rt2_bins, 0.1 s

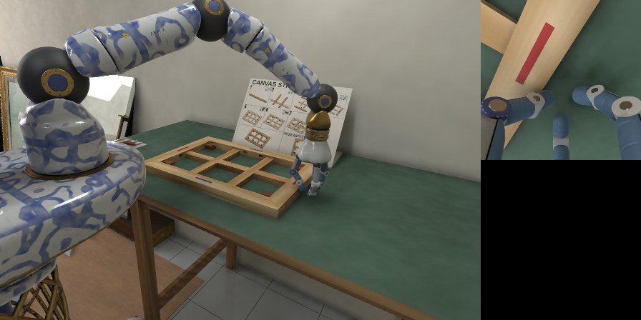R 494 -373 31, -1 0 -100, 4 -100 0, 25, tips 0 -16 145, 20 12 147, -19 11 147. Base. Camera -217 -581 404, 79 49 -38, 54 -84 3

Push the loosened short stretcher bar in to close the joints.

0 129 127 128 128 128 128 182 128 124 128 128 128 128 128 128 128 128 128 128
